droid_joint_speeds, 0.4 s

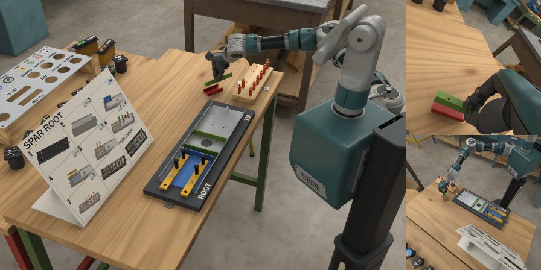R joints 96 29 -109 72 62 -56 68, 733 -128 75, 5 -1 -100, 98 -18 5, 0, tips 15 39 124, 24 51 126, 6 53 125, -10 40 59, -21 40 53. Torso joints 693. Base. Camera -437 768 1013, 63 -44 -64, -58 -82 0

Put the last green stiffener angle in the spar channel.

[0.10, -0.29, 0.03, 0.38, 0.13, -1.01, 1.31, 1.00, 0.000, 0.000, 0.000, 0.000, 0.000, 0.000, 0.000, 0.000, 0.000, -0.001, 0.002, -0.002, 0.000, 0.002, -0.002, 0.000, 0.000, 0.000, 0.000]
